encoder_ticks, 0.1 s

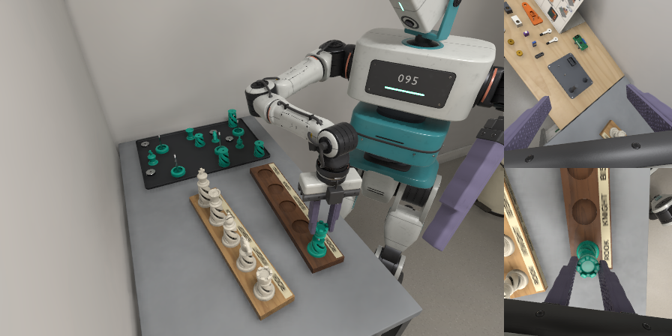R joints 82 19 -80 85 82 -97 -156, 491 -59 915, 0 0 -100, -66 75 0, 36. L joints 116 23 -89 50 93 -80 59, 701 186 1220, 55 -14 -82, 38 -84 40, 128. Torso joints 353. Camera 1008 80 1506, -65 -44 -62, -55 84 -1
2982,2262,1141,3019,2977,947,274,36,3369,2307,1039,2618,3107,1134,2718,128,353

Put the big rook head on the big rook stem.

2980,2261,1139,3015,2977,948,244,26,3369,2308,1039,2617,3107,1134,2717,128,353
